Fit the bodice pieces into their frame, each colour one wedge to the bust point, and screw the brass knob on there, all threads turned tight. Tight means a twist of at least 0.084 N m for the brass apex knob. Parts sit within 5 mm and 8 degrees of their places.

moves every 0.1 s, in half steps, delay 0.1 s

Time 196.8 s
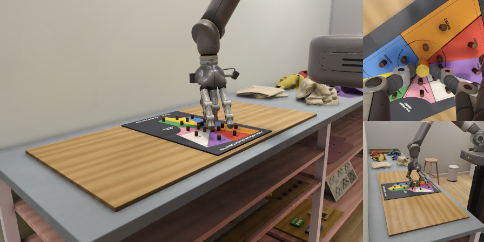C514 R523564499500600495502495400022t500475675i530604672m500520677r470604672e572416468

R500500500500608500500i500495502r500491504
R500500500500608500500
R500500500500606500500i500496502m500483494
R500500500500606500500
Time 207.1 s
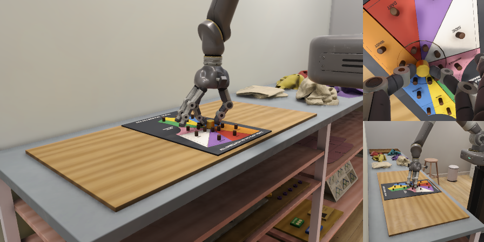C514 R523564499495600499401495490021t500475675i530599674m500520678r470600674e560412458

R500498500500556500500r500499500
R500498500500558500500r500497501
R500500500500558500500
R500498500500558500500r500496501e468500474
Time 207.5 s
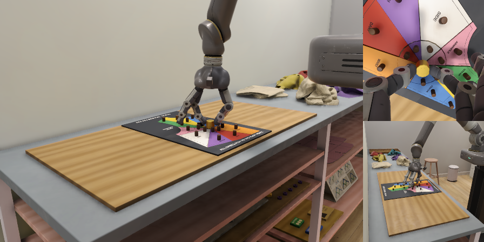C514 R523564499495600501404495529021t500475675i530595676m500520678r470599675e556411455

R500498500501558498500
R500500500501556498500
R500498500500556500500
R502498501500558500500
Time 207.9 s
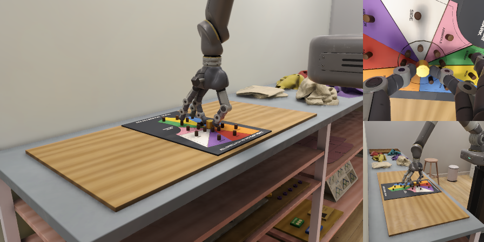C514 R523564500497600504431495572021t500475675i530595676m500520678r470595676e548412448

R500500500500558500500
R500498500500556500500
R500498500500556500500
R501498498500558500500
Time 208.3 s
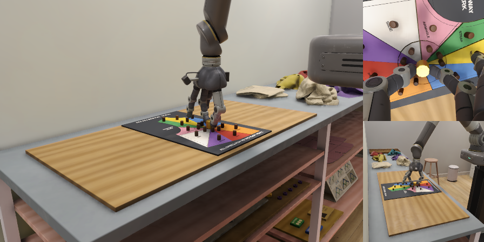C514 R523564500498600504469495595021t500475675i530595676m500520678r470595676e542413444

R501498498501558498500
R500500500501558498500
R501498498500558500500
R501498498502558501500
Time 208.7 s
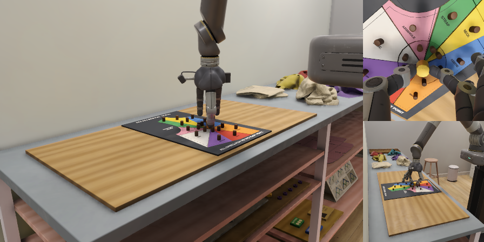C514 R523564500501600505508495600020t500476675i530595676m500520678r470595676e537416439

R502500499500558500500
R500500500500500500500
hold
hold
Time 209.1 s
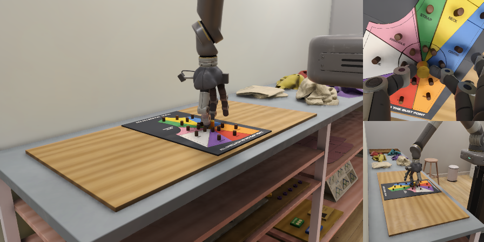C514 R522564500501600505531495595021t500476675i530595676m500520678r470595676e535417437

hold
hold
Rt500510497r500499501
R504498499t500505499m500492498
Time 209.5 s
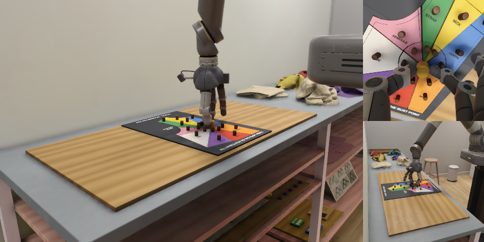C514 R522564500501600505531495595021t500476675i530595676m500520678r470595676e535417437

R506498500t500499500m500501500r500500499
Rt500498500m500502500r500500499
R508500500t500501500i500529481m500497499r500530481
Rt500506499i500526484m500489497r500526485
